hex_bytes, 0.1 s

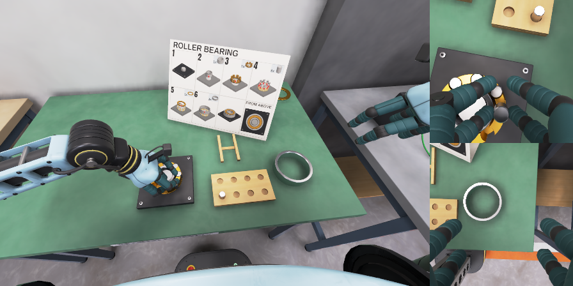R 332 257 228, -5 95 31, 99 0 16, 78, tips 19 -48 131, 19 47 131, -19 47 131, -19 -47 131. L -127 444 205, 40 91 12, 28 0 -96, 9, tips 18 13 131, 19 -13 131, -19 -15 132, -19 15 132. Base. Camera 538, 0 80 60, 100 0 0

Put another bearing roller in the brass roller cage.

8008008008008008004BD8008008008008008008008008008008008007E77FD82E80180280EE8E8008008008008008008008008008007F17F3800800800
